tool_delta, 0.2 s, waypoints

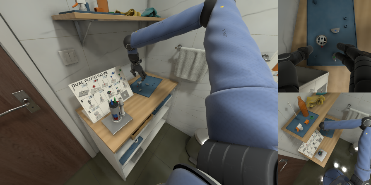R -4 423 815, 14 89 43, 82 14 -56, 65, tips 0 -45 177, 15 43 178, -15 43 178. Base. Head -27 37. Camera 569, 0 60 80, 100 0 0

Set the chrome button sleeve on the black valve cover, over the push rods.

R508484537488499502501t500500500i500500500m500500500 B500500500 E501500
